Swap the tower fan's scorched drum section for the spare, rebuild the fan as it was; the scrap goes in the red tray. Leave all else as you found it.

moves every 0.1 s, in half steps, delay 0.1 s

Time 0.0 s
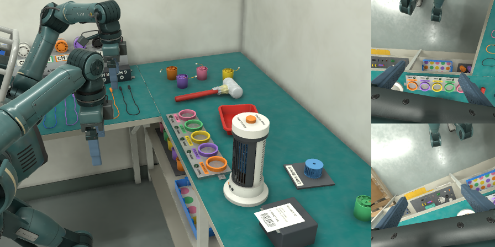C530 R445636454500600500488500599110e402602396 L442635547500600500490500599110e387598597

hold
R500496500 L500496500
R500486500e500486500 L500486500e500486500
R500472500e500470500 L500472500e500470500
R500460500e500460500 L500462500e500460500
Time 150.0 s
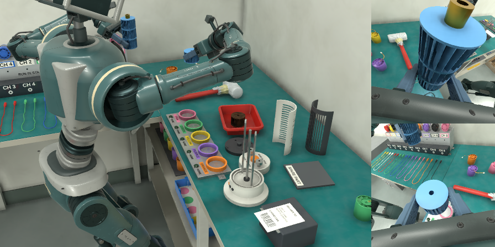C530 R501640616436555553564501577057e533607511 L443640650579554472466500406056e338636631

hold
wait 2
B500500496
B500499489
B500499480
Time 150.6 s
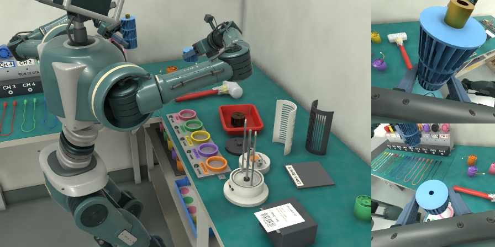C530 R501640615436555554565500576057e532607510 L444640650579554471465500406056e339637632

B501498472
B501497464
B501497456
B500497449
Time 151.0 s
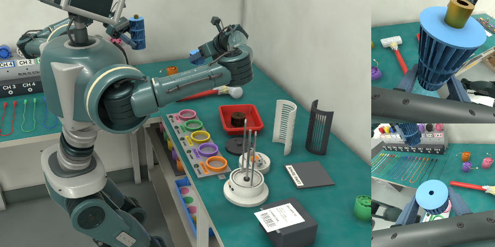C530 R510640607441555560572500570057e531607497 L456640646576554464457500410056e351636639

B500496443
B501496437
B501495431
B501495427
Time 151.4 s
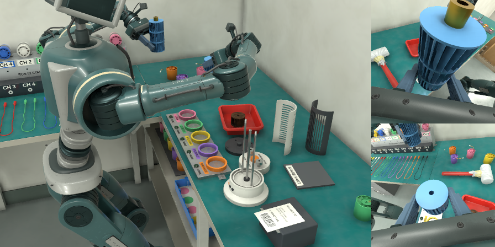C530 R524640588453555569583500556057e524607475 L478640636568554451441500419056e375636648

B501495425
B501495421
B501494418
B501494418
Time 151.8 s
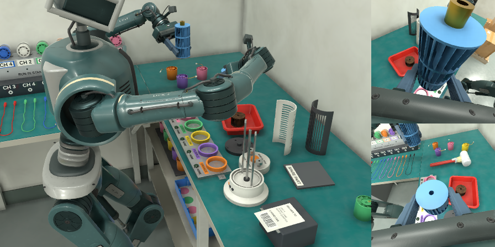C530 R536640560471555578594500535057e510607449 L503640617555554436424500435056e406636653

B501494418
B501495419
B501495421
B501495422
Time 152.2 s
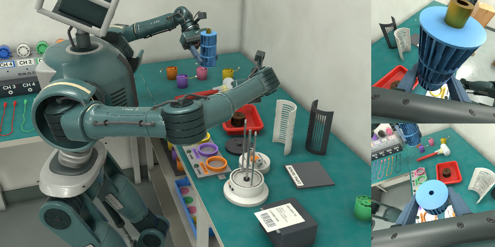C530 R542640527491555583599500511057e489607427 L524640591537554425410500456056e439636650

B501495426
B501495431
B501495435
B500496441
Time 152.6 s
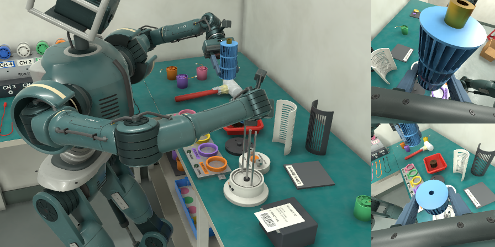C530 R540640498509555583599500488057e468607413 L537640565520554418403500477056e466636641

B500497448
B501497455
B501497462
B501498470
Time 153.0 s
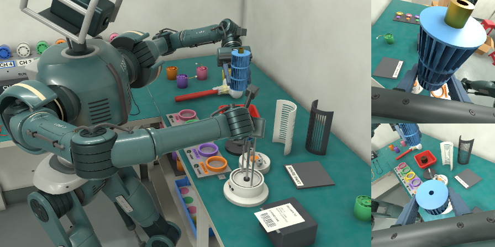C530 R535640479522555581596500473057e452607406 L542640545507554416400500492056e482636632

B500499477
B500499486
hold
hold
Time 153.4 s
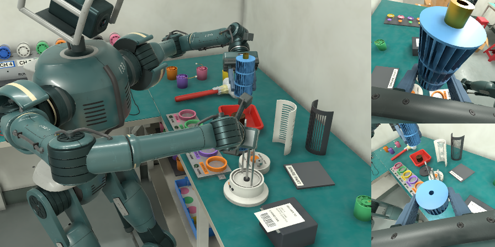C530 R532640472527555579595500468057e446607404 L543640537502554416400500498056e488636629

hold
hold
hold
R508500520
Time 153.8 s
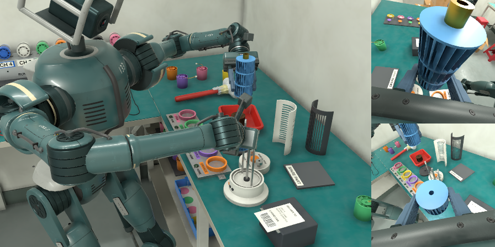C530 R533640472527555579595500468057e447607404 L543640537502554416400500498056e487636629

R515498545
R524494570
R532490588
R537490598
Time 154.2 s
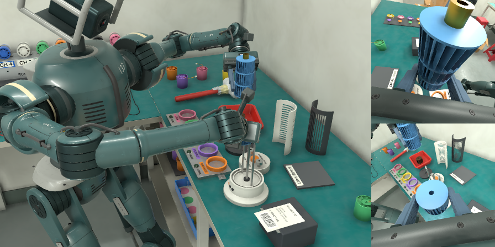C530 R536639483526555579595501468057e454606412 L543640537502554416400500498056e487636629

R537496598
R532510590499500497500e543494564
R526526579e537508555
R516540550e525522534
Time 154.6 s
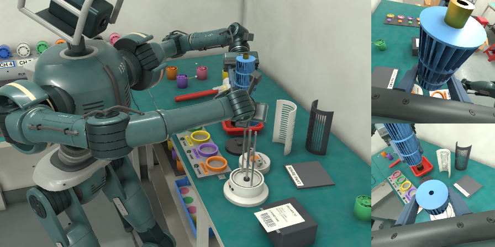C530 R544640504526555579595500468057e464606425 L543640537502554416400500498056e487636629

R508548520e513526514
R503544502
R500534500
R497528501
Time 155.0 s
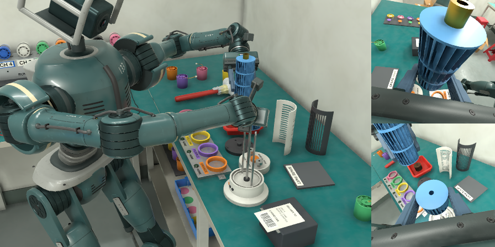C530 R545649508527554579595500468057e466611427 L543640537502554416400500498056e487636629

R497522501
R498516499
hold
R502500501
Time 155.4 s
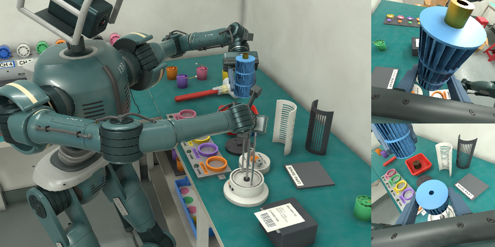C530 R545653508527555579595500468057e466613427 L543640537502554416400500498056e487637629

hold
R502502501
R502522501
R502548501
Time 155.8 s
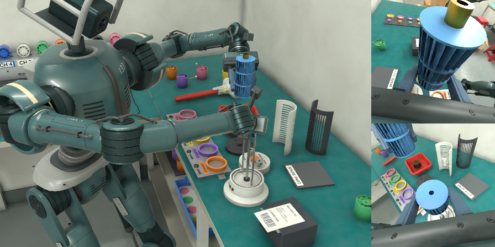C530 R545655508527555579595500468057e466614427 L543640537502554416400500498056e487636629

R502578501
R502600501
R502612501
R502612501
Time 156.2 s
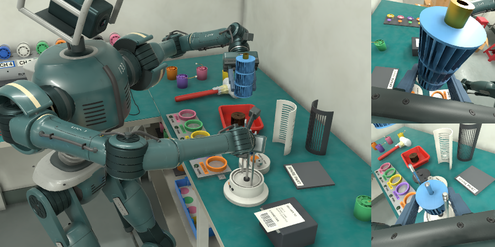C530 R545675508527554580595500468057e467627428 L543640537502554416400500498056e487636629

R502602501
R502588501
R502560501
R502538501
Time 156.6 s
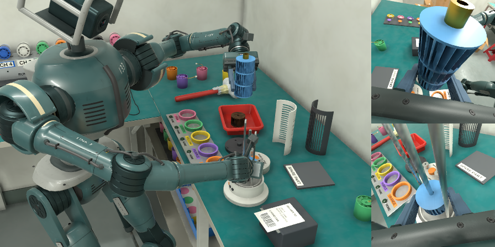C530 R546693508527554580595500468057e467640432 L543640537502554416400500498056e487636629

R502526501
R502520501
R502512501
hold
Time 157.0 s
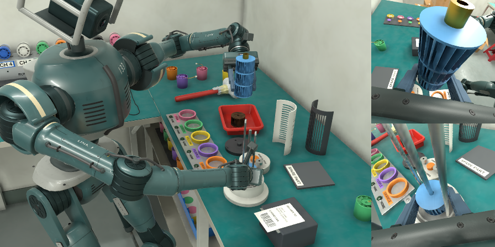C530 R546696508527554580595500468057e467643434 L543640537502554416400500498056e487636629

hold
R502508501500500500519
hold
hold
hold
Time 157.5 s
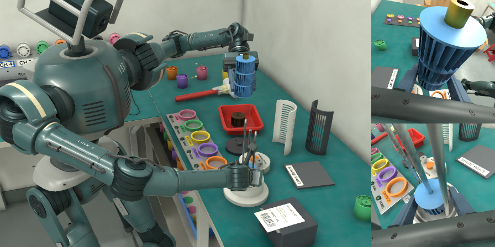C530 R546698509527554580595500468073e467644434 L543640537502554416400500498056e487637629

R498498496
R494498481e497488483
R489498463e490486469 L499500497
R480498445e479494454 L499500480
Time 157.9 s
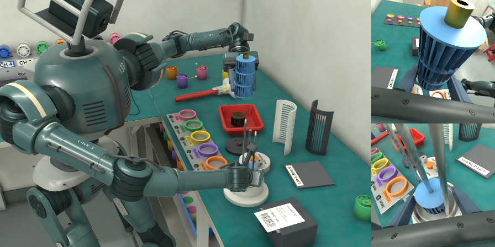C530 R545697506527554580595500468076e465642431 L543640537502554416400500498056e487637629

R475496434 L502500458
R476492440 L505498433
R477486452503504499500 L506494414500498500500
R473470465511514495500 L505494404
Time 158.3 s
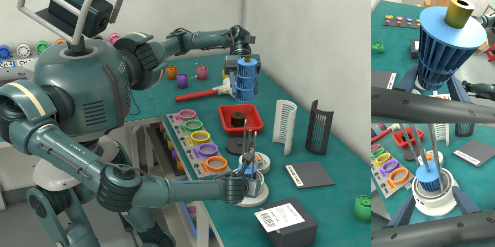C530 R540696493528554579594500467076e459640419 L544640526502554416400500498056e497630626

R468452468520526492534 L504500403
R463440472524530490500 L503516412498498499500
R464438475522530489500 L503530429
R471450482516522491500 L503540461500498500500
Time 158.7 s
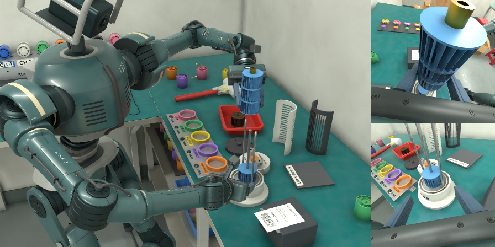C530 R533685486546541579587500450094e445640404 L544642506503554416400500497056e510622619

R477466487509512494500 L503546485
R489484495 L501540498
L499530502
R500500500 L502524501
